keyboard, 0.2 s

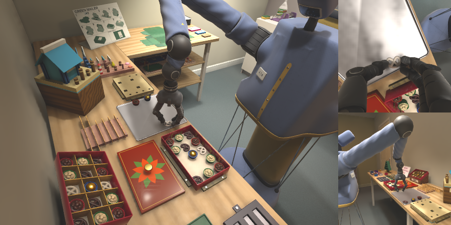R 26 641 696, 0 100 0, 100 0 -6, 30, tips 0 -27 176, 15 25 178, -15 25 178. Base. Camera 674, 3 65 76, 100 -5 0

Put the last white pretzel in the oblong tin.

> x6 thumb 0 4 0 index 0 -5 0 middle 0 -4 0
